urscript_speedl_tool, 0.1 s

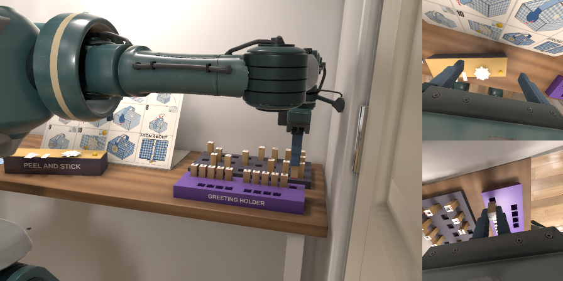R 198 254 802, 0 100 1, -25 1 -97, 15. L -321 204 988, 0 100 -1, 97 0 -24, 110. Base. Camera 353, 1 26 97, 100 -3 0

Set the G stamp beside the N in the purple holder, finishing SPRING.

speedl(in_tool([-0.002, -0.007, 0.077, 0.00, 0.00, 0.00]), a=5) # right
rq_move(255) # right
speedl(in_tool([0.000, 0.000, 0.000, 0.00, 0.00, 0.00]), a=5) # left
rq_move(0) # left
set_base([0.000, 0.000, 0.00])
